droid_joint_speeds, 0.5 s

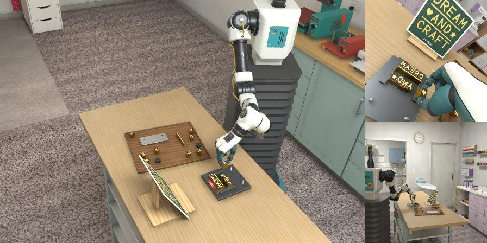R joints 34 -4 68 -38 -87 65, 576 -290 85, 1 0 -100, 40 -92 1, 6, tips 17 32 124, 17 63 126, 6 45 63, -10 43 56, -22 42 51. Torso joints 433. Base. Camera 1740 -577 1204, -79 7 -61, 5 100 4

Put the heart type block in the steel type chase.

[-0.05, -0.02, -0.16, -0.04, 0.17, 0.13, 1.00, 0.002, -0.001, -0.001, 0.001, -0.002, -0.002, 0.000, 0.000, 0.000, 0.000, 0.000, 0.000, 0.000, 0.000, 0.000, 0.000, 0.000, 0.000, 0.000]
